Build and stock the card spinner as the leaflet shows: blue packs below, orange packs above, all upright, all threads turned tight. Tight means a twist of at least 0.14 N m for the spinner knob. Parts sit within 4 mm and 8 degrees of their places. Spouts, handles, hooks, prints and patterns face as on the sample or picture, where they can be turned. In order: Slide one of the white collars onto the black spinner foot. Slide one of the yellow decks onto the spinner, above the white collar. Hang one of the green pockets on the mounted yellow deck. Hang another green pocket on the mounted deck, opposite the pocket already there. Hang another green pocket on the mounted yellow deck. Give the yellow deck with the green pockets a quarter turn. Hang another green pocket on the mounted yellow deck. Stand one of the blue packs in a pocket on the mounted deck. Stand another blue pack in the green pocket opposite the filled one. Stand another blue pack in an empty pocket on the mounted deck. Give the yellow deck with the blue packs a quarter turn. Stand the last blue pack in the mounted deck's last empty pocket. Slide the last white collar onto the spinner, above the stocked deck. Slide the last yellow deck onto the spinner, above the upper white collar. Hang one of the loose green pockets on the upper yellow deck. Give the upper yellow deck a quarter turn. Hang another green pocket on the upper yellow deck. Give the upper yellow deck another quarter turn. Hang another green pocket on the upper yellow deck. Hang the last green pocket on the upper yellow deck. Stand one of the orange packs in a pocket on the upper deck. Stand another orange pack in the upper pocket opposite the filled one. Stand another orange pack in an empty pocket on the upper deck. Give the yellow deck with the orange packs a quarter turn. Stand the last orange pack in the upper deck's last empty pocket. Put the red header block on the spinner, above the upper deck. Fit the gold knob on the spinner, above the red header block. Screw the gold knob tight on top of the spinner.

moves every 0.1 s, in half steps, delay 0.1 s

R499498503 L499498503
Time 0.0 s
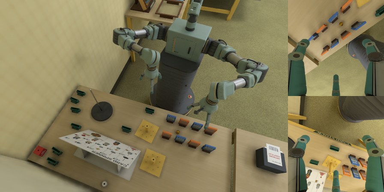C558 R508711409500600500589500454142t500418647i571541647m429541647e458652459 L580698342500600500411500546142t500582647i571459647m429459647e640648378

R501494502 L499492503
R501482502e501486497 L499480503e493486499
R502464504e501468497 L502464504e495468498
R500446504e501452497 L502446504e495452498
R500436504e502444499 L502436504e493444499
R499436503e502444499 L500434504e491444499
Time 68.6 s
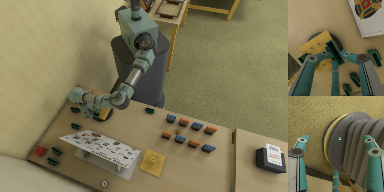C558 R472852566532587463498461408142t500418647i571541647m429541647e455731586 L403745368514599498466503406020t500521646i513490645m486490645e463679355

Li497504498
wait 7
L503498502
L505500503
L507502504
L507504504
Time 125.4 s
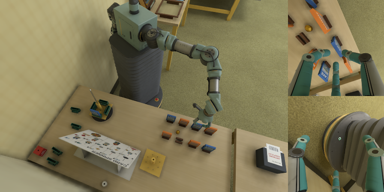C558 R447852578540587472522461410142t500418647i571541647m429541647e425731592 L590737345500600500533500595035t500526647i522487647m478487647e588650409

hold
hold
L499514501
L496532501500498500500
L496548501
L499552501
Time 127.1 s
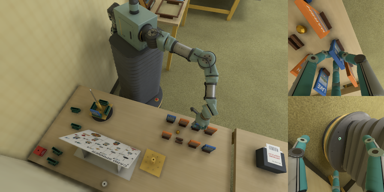C558 R447852578540587472522461410142t500418647i571541647m429541647e425731592 L589749345500600500532500595016t500516647i514491647m486491647e586655405

Lt500493496i493505495m508505495
hold
Li496504498m504504498
hold
Lt500493497i498504499m501504499
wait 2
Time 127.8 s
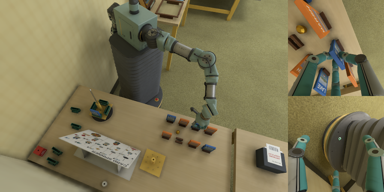C558 R447852578540587472522461410142t500418647i571541647m429541647e425731592 L589750345500600500532500595011t500516646i510493645m490493645e586655405

L500476503
L497454500499504499500
L485436490499520499500
L465430478499542499500i499505498m501505498e499482499
L447428465500564500500e489486486
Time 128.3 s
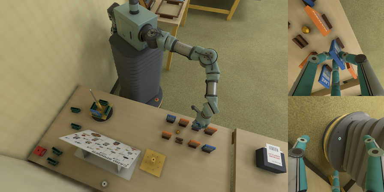C558 R447852578540587472522461410142t500418647i571541647m429541647e425731592 L587740343501600500543500591011t500516646i510493645m490493645e586651407

L436426454500578497500e481490474
L429426449500586497500m500505499e475490468
L427426451500588497500e471494461
L424428456500590497500
L420434463501590496500i500505499
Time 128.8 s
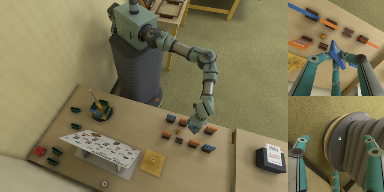C558 R447852578540587472522461410142t500418647i571541647m429541647e425731592 L571724332502600499589499545011t500516646i510493644m490493645e581649400

L413440476501590496500
L407446487503590497500
L401456501501590499500
L394464514501590499500
L389472527501590496500i501505500m499505500
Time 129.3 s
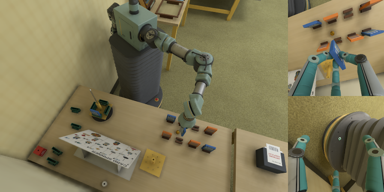C558 R447852578540587472522461410142t500418647i571541647m429541647e425731592 L552714329503600499598497482011t500516646i510493644m490493645e576648395

L388478536501588496500
L386486546503584497500
L383494555503580497500
L383498563503580497500
L384500567504580496500
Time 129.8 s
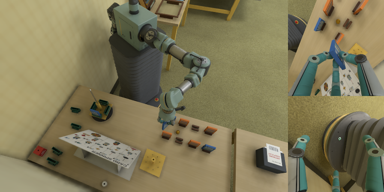C558 R447852578540587472522461410142t500418647i571541647m429541647e425731592 L526711338505600498565495424011t500516646i510494645m490494645e572650390

L389500569506580497500
L391500569506580497500
L396500570506582497500
L397500572504584496500e437538458
L403500572504586496500
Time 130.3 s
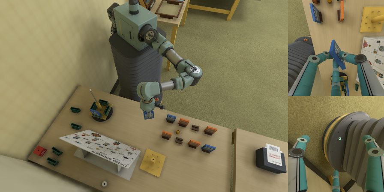C558 R447852578540587472522461410142t500418647i571541647m429541647e425731592 L500711353507600498506497400011t500516646i510494645m490494645e562659382

L406498572506588497500
L410498574507588496500
L410498574507588496500
L414496572507588496500
L417496572507590496500
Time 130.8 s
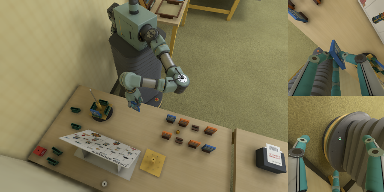C558 R446852578540587472522461410142t500418647i571541647m429541647e425731592 L479712369508600497440502420011t500516646i510494645m490494645e545666374

L420496572507590496500e406494474
L421498574509590494500e403488477
L424496574509590494500
L425498572509590494500
L425498570509592494500
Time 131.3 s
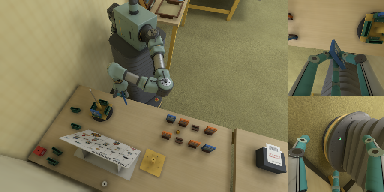C558 R447852578540587472522461410142t500418647i571541647m429541647e425731593 L459712387511599496401510487011t500516646i510494645m490494645e518664367

L427500565509592494500
L425500561510592496500
L426502555511592495500
L426504550511592495500
L426506541511594495500
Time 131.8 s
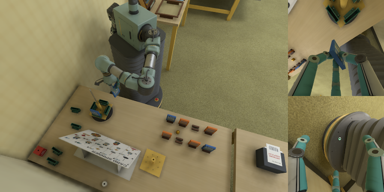C558 R446852578540587472522461410142t500418647i571541647m429541647e425731593 L441713401513599496419513558011t500516646i510494645m490494645e494660369

L427510531511594495500e419488520
L430514517511594495500e428490520
L432520496511592495500
L435526476511590495500
L438530462511586495500
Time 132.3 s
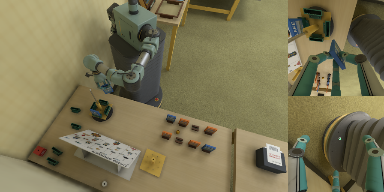C558 R446852578540587472522461410142t500418647i571541647m429541647e425731593 L426716404514599495473509596011t500516646i510494645m490494645e480658372

L444534457511580495500
L454538458509566497500
L467540468507550499500
L482538481503530500500
L496532493
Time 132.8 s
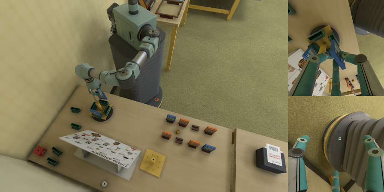C558 R446852578540587472522461410142t500418647i571541647m429541647e425731593 L414726395515599495528501596011t500516646i510494645m490494645e471657376

L501518499
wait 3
L503498500
hold
L506500500
L507498499
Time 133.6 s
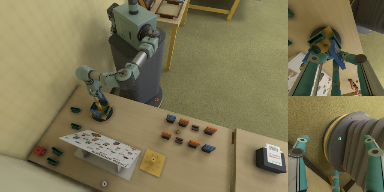C558 R446852578540587472522461410142t500418647i571541647m429541647e425731593 L414729395515599494529501596011t500516646i510494645m490494645e471659376

hold
hold
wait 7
L499500501
L494502503
L491502506500502500500
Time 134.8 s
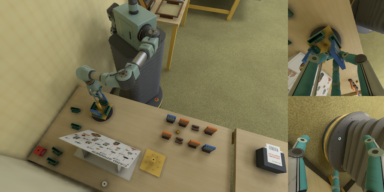C558 R446852578540587472522461410142t500418647i571541647m429541647e425731593 L414729395515599494529501596011t500516646i510494645m490494645e472659376

L491502506
L493504504
L497508503
L500510500
L503510500
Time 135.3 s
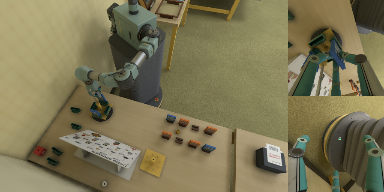C558 R446852578540587472522461410142t500418647i571541647m429541647e425731593 L412731396515599494530501595011t500516646i510494645m490494645e469660377

L503508500
L501506501
L500506500500498500500
L500506500501496501500
L504506499501496504500e509520497
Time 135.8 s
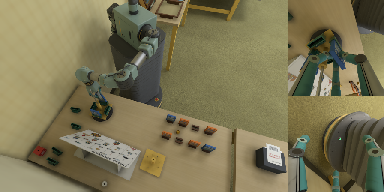C558 R446852578540587472522461410142t500418647i571541647m429541647e425731593 L412733396515599494529501596011t500516646i510494645m490494645e469662377

L507506499503498506500e514522495
L510508499501500507500e520518492
L510510499501502507500
L510510499503502509500
L509508497503500509500
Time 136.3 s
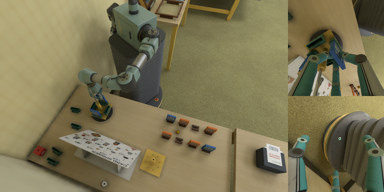C558 R446852578540587472522461410142t500418647i571541647m429541647e425731593 L413736395510599496529501596011t500516646i510494645m490494645e473666376

L507508499503500509500
L509510497503502509500
L510510499503502509500
L508510500503502509500
L507508499503500509500
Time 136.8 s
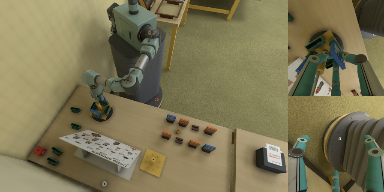C558 R446852578540587472522461410142t500418647i571541647m429541647e425731593 L414738395504600498530501596011t500516646i510494645m490494645e477668374

L506508500
hold
L503498500
hold
hold
hold
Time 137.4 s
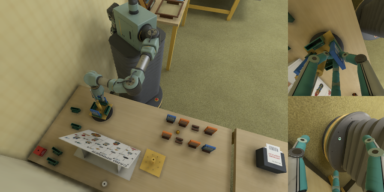C558 R446852578540587472522461410142t500418647i571541647m429541647e425731593 L415739395501600499530501596011t500516646i510494645m490494645e480670373

L501498501
hold
L501498501499500499500t500493497i500504499m499503499
Lt500497499i500502500m500501500
Lt500501500i501500500m499500500
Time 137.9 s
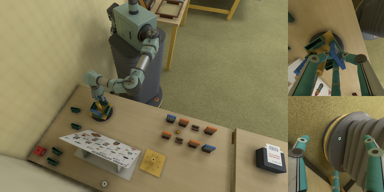C558 R446852578540587472522461410142t500418647i571541647m429541647e425731593 L414739395501600499530501596011t500516646i510494645m489494645e480670373

Lt500502500i502499500m498499500
L503498500t500503500i503499500m497499500
Lt500504499i504498500m496498500
Lt500506500i508496501m493496501
Lt500504500m493496501
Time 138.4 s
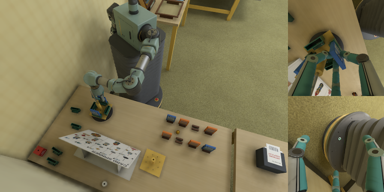C558 R446852578540587472522461410142t500418647i571541647m429541647e425731593 L415739395502600498530501596022t500522646i515491645m485491645e479670373

Li506497501
Lm497499501
hold
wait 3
L503476500t500502500i502499500m498499500
L506454500
